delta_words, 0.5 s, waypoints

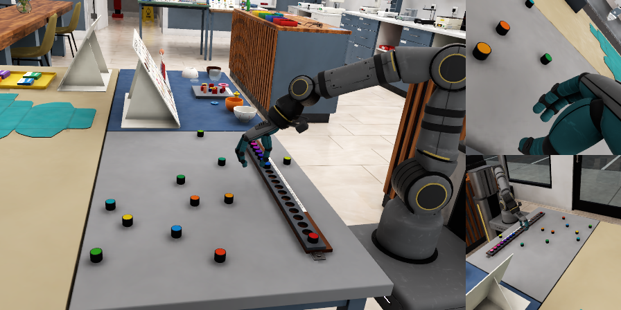R 84 424 944, 0 100 1, -100 0 -1, 30, tips 13 18 105, 20 61 106, 6 60 105. Base. Camera 1280, 3 40 92, 100 -7 0

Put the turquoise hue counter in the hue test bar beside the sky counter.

R left 107 near 172 ccw 4 close 1t500500500i500500500m500500500 B500500500
